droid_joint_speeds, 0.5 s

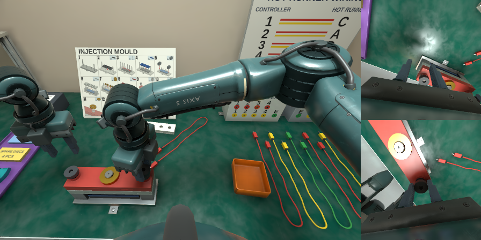R joints 96 -2 -100 95 -85 80 -158, 346 95 134, 0 -1 -100, 96 -27 0, 33. L joints 112 69 -119 115 -87 79 -125, 400 322 143, 0 1 -100, 19 -98 -1, 46. Torso joints 373. Base. Head 0 43. Camera 112 0 526, 73 0 -68, 0 -100 0

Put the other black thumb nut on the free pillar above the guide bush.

[-0.02, -0.01, -0.03, 0.00, -0.03, -0.03, 0.21, 1.00, -0.01, 0.00, 0.00, 0.00, -0.01, -0.01, 0.00, 0.58, 0.004, 0.000, 0.000, 0.000, 0.00, 0.00]
